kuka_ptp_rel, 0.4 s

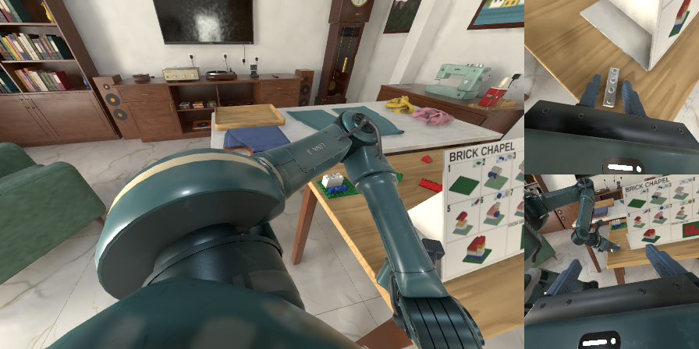R joints 21 37 12 113 -63 89 -45, 396 -204 978, 10 98 -19, 99 -10 3, 110. L joints 94 21 -119 126 -138 102 136, 427 130 780, 67 34 -66, 44 -90 -1, 37. Torso joints 260. Base. Head 69 37. Camera 61 81 1202, 29 74 -61, 93 -36 0

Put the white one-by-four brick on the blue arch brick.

L: PTP_REL {A1 -0.14, A2 -0.14, A3 0.02, A4 -0.08, A5 -0.10, A6 0.18, A7 0.10}
L: GRIP(0.3)
